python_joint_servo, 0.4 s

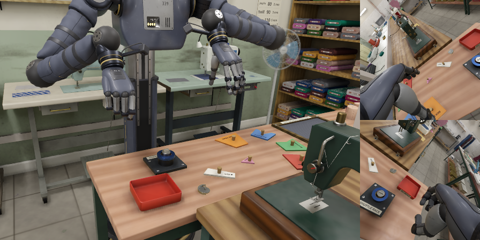R joints 17 40 -20 123 28 -87 34, 495 -247 155, -1 0 -100, 100 2 -1, 13, tips 17 26 106, 18 64 108, 6 43 74, -10 40 66, -22 39 60. L joints 66 34 -76 126 37 -98 81, 466 76 213, 0 0 -100, -100 0 0, 96, tips 15 12 123, 21 -106 124, 4 -106 125, -13 -107 122, -28 -104 102. Torso joints 754. Camera 1187 -439 434, -83 43 -36, 44 90 4
right.servo_j([0.303, 0.697, -0.348, 2.142, 0.484, -1.521, 0.590])
right.gripper.move(0.013)
right.move_thumb(0.017, 0.026, 0.106)
right.move_index(0.018, 0.064, 0.108)
right.move_middle(0.006, 0.043, 0.074)
right.move_ring(-0.010, 0.040, 0.066)
right.move_little(-0.022, 0.039, 0.060)
left.servo_j([1.149, 0.598, -1.319, 2.206, 0.639, -1.714, 1.418])
left.gripper.move(0.096)
left.move_thumb(0.015, 0.012, 0.123)
left.move_index(0.021, -0.106, 0.124)
left.move_middle(0.004, -0.106, 0.125)
left.move_ring(-0.013, -0.107, 0.122)
left.move_little(-0.028, -0.104, 0.102)
torso.move(0.754)

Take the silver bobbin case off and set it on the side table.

right.servo_j([0.324, 0.597, -0.455, 2.084, 0.360, -1.492, 0.616])
right.gripper.move(0.003)
right.move_thumb(0.018, 0.033, 0.104)
right.move_index(0.020, 0.053, 0.104)
right.move_middle(0.006, 0.043, 0.072)
right.move_ring(-0.010, 0.040, 0.064)
right.move_little(-0.021, 0.039, 0.058)
